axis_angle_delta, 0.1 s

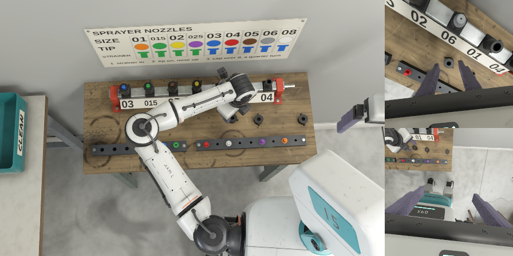R 300 -100 494, 0 0 -100, 0 -100 0, 128. L 446 180 58, 0 0 -100, 72 -70 0, 50. Base. Camera 46 279 1399, 25 2 -97, 6 -100 -1

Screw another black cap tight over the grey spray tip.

right position: 0.0 0.0 0.0
left position: -0.3 -0.1 -1.8; rotation: 0.00 0.01 1.00 8.5
base: 0.0 0.0 0.0
